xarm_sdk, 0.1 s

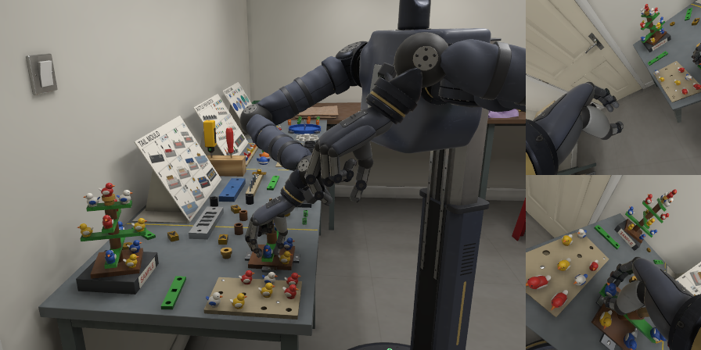R 431 18 864, 4 0 -100, 97 -23 4, 26, tips 14 26 124, 24 67 125, 7 67 125, -10 40 59, -22 40 52. L 420 370 1131, 0 0 -100, -96 29 0, 28, tips 14 -25 125, 23 -68 125, 6 -68 125, -10 -40 66, -21 -39 60. Base. Camera 717 947 1374, -28 -91 -31, -95 30 -3
right.set_servo_cartesian([431.2, 18.3, 864.5, 177.7, -0.6, 76.7])
right.set_gripper_position(232)
right.move_thumb(14.4, 26.0, 124.5)
right.move_index(23.8, 67.2, 125.5)
right.move_middle(6.6, 67.1, 125.4)
right.move_ring(-9.6, 40.2, 59.4)
right.move_little(-22.0, 40.4, 52.3)
left.set_servo_cartesian([419.7, 369.8, 1131.1, 179.8, -0.2, -107.1])
left.set_gripper_position(245)
left.move_thumb(14.4, -25.4, 124.7)
left.move_index(23.4, -68.4, 125.2)
left.move_middle(6.3, -67.9, 125.4)
left.move_ring(-9.8, -40.1, 65.9)
left.move_little(-21.0, -39.2, 59.6)
base.move(0.0, 0.0, 0.0)

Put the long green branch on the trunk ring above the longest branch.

right.set_servo_cartesian([431.3, 18.5, 866.4, 177.7, -0.6, 76.7])
right.set_gripper_position(234)
right.move_thumb(14.6, 25.4, 124.6)
right.move_index(23.8, 67.4, 125.5)
right.move_ring(-9.7, 40.7, 62.5)
right.move_little(-21.0, 39.4, 58.3)
left.set_gripper_position(248)
left.move_thumb(14.5, -25.5, 124.7)
left.move_index(24.0, -68.2, 126.0)
left.move_middle(6.3, -67.1, 125.4)
left.move_ring(-9.9, -40.0, 65.9)
left.move_little(-21.5, -39.3, 59.1)
base.move(-0.1, 0.0, 0.0)
